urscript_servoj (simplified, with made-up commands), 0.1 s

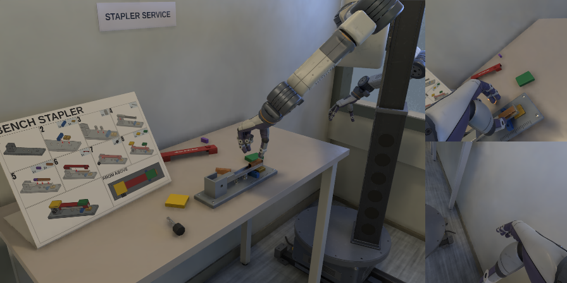R joints -56 -2 39 110 75 -50 -79, 100 -380 710, 0 0 -100, 97 26 0, 96, tips 15 -12 123, 21 106 124, 4 106 125, -13 107 122, -28 104 102. L joints 55 109 -104 88 -12 34 80, 273 630 891, 2 -1 -100, -93 36 -2, 40, tips 15 -19 124, 24 -74 126, 6 -74 125, -10 -41 61, -22 -40 56. Torso joints 758. Base. Camera -39 1607 1339, 39 -84 -38, -91 -42 0
right: servoj([-0.9771, -0.0275, 0.6733, 1.9249, 1.3034, -0.8733, -1.3731])
right: rq_move(0)
right: set_thumb([0.015, -0.012, 0.123])
right: set_index([0.021, 0.106, 0.124])
right: set_middle([0.004, 0.106, 0.125])
right: set_ring([-0.013, 0.107, 0.122])
right: set_little([-0.028, 0.104, 0.102])
left: servoj([0.9589, 1.9051, -1.8128, 1.5338, -0.2008, 0.5935, 1.3922])
left: rq_move(150)
left: set_thumb([0.015, -0.019, 0.124])
left: set_index([0.024, -0.074, 0.126])
left: set_middle([0.006, -0.074, 0.125])
left: set_ring([-0.010, -0.041, 0.061])
left: set_little([-0.022, -0.040, 0.056])
set_torso([0.758])
set_base([0.000, 0.000, 0.0000])

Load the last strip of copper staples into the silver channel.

right: servoj([-0.9772, -0.0278, 0.6730, 1.9261, 1.3020, -0.8733, -1.3718])
left: servoj([0.9300, 1.8223, -1.7045, 1.3937, -0.3059, 0.8106, 1.3482])
left: rq_move(149)
left: set_ring([-0.010, -0.041, 0.064])
left: set_little([-0.021, -0.039, 0.059])
set_base([0.000, 0.000, -0.0001])
